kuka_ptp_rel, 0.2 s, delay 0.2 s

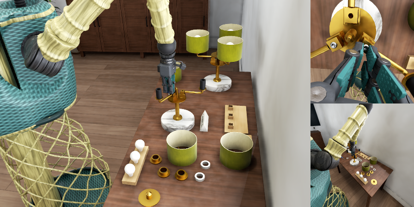R joints 140 27 12 125 -63 -32 104, 588 -261 222, 0 0 -100, -79 -61 0, 9. Torso joints 689. Base. Camera 0 -1370 937, 35 77 -53, 89 -46 -7

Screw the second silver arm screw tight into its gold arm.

PTP_REL {A1 0.14, A2 -1.51, A3 -0.61, A4 -0.25, A5 1.59, A6 0.72, A7 7.63}
GRIP(0.0)
SET_torso({t1 -0.9})
